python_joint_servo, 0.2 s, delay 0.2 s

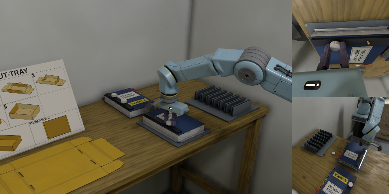R joints -27 65 -22 54 0 76 66, 708 218 867, 0 0 -100, 98 17 0, 23. Torso joints 514. Base. Camera -179 1120 1531, 68 -60 -41, -65 -76 3
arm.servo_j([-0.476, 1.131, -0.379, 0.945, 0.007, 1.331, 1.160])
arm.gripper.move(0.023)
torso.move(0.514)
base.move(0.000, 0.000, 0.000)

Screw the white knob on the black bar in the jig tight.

arm.servo_j([-0.476, 1.138, -0.383, 0.931, 0.016, 1.328, 1.181])
arm.gripper.move(0.033)
